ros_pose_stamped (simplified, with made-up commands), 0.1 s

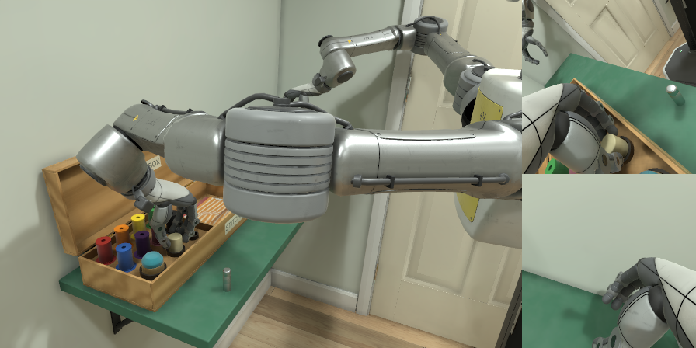R 592 -372 167, 18 8 -98, 92 -36 14, 47, tips 13 19 134, 25 82 136, 7 82 136, -12 83 132. L 658 244 79, 11 -8 -99, 41 91 -3, 22, tips 16 -32 134, 25 -69 135, 7 -70 136, -11 -65 132. Base. Camera 296 808 498, 29 -87 -39, -95 -32 3
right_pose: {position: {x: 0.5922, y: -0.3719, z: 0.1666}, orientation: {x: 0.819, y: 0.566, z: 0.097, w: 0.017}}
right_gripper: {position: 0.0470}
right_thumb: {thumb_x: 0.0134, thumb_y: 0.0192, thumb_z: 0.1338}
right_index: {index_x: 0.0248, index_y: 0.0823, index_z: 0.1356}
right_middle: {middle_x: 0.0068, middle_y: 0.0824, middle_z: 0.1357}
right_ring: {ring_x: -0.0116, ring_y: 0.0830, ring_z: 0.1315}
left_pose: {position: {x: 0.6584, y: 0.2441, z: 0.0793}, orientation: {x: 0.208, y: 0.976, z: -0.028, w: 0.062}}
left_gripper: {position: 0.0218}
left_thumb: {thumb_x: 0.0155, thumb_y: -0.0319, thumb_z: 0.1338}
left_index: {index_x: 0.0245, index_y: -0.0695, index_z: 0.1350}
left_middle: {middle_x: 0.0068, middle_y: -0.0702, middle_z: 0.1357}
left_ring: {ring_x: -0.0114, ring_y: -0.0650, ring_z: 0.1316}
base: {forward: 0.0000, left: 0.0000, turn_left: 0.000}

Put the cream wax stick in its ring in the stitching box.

right_pose: {position: {x: 0.5921, y: -0.3719, z: 0.1667}, orientation: {x: 0.819, y: 0.566, z: 0.097, w: 0.017}}
right_gripper: {position: 0.0469}
right_thumb: {thumb_x: 0.0137, thumb_y: 0.0189, thumb_z: 0.1339}
right_index: {index_x: 0.0248, index_y: 0.0818, index_z: 0.1356}
right_middle: {middle_x: 0.0068, middle_y: 0.0822, middle_z: 0.1356}
right_ring: {ring_x: -0.0116, ring_y: 0.0828, ring_z: 0.1316}
left_pose: {position: {x: 0.6588, y: 0.2445, z: 0.0764}, orientation: {x: 0.208, y: 0.976, z: -0.027, w: 0.062}}
left_gripper: {position: 0.0069}
left_thumb: {thumb_x: 0.0145, thumb_y: -0.0388, thumb_z: 0.1319}
left_index: {index_x: 0.0244, index_y: -0.0659, index_z: 0.1341}
left_middle: {middle_x: 0.0066, middle_y: -0.0659, middle_z: 0.1345}
left_ring: {ring_x: -0.0114, ring_y: -0.0649, ring_z: 0.1316}
base: {forward: -0.0001, left: 0.0000, turn_left: 0.000}
